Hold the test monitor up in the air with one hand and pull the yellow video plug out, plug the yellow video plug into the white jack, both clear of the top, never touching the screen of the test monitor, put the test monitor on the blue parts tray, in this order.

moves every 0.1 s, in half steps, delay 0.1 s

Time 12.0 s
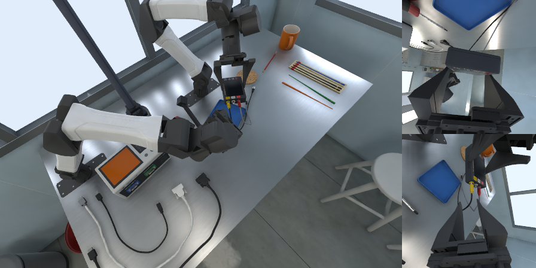C560 R508622336551545573551416517033 L521630364504564423600500506075

hold
hold
hold
hold
hold
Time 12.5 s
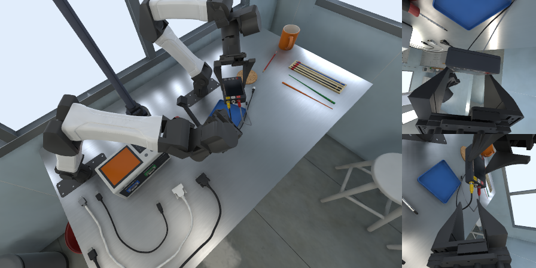C560 R508622336551545573551416517033 L521630364504564423600500506075

hold
hold
hold
R509512510504498501500
R509520520509498504500
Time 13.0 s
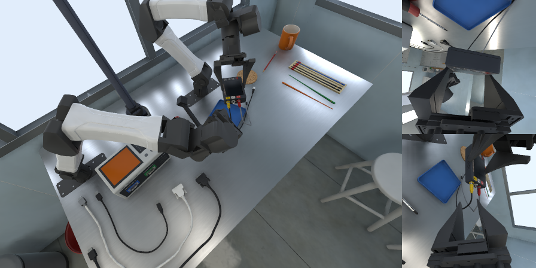C560 R508622336551545573551416517033 L521630364504564423600500506075

R513520532513496503500
R515520540517496502500
R518522545519494501500
R518528543519494501500
R514528536515496502500
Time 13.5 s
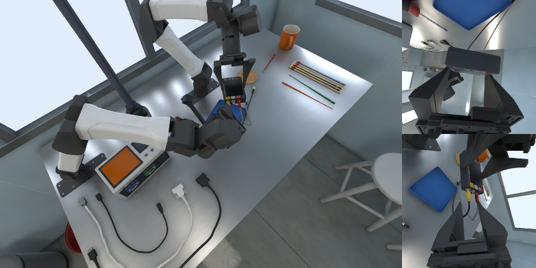C560 R512623343549537579550414509033 L521630364504564423600500506075

R509524527513498503500
hold
hold
hold
R498514507
R498514507501496504491
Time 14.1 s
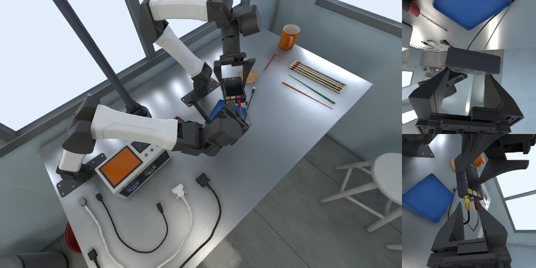C560 R514625348549530582549413503033 L521630364504564423600500506075

R498516509501494502500
R501514510498492499500
R503508510
R502504508499496498476
R502506506500498500500
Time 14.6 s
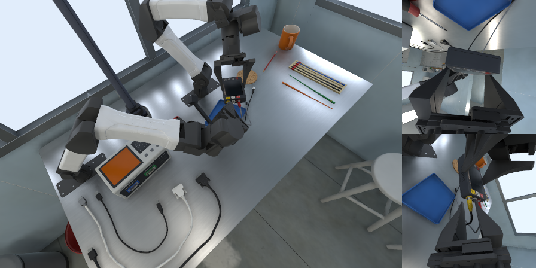C560 R514627348547531583548413505024 L521630364504564423600500506075

hold
hold
hold
hold
hold
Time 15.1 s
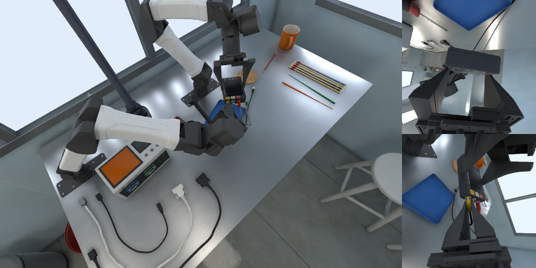C560 R514626348547531583548413505009 L521630364504564423600500506075

R510502483499506496500 L496498501499502498500
R520498458497514490500 L493508512506498500500
R532500432496522485500 L488518526516496504500
R544502400493532481500 L485526537522492507500
R550498383491538475500 L483528544527492507500
R556498374492542469500 L482532548529490509500
